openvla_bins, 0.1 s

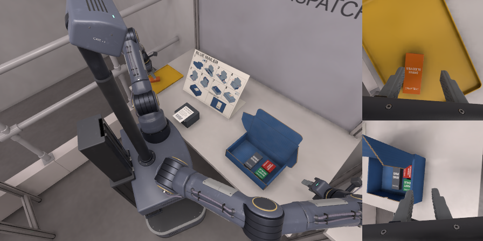R 515 264 784, -1 2 100, 72 69 -1, 30. L -205 -350 1465, 35 53 78, 17 78 -60, 60. Base. Camera 1831, -9 -59 -80

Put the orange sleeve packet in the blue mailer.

128 128 128 128 128 128 70 127 128 129 128 128 128 138 128 128 128
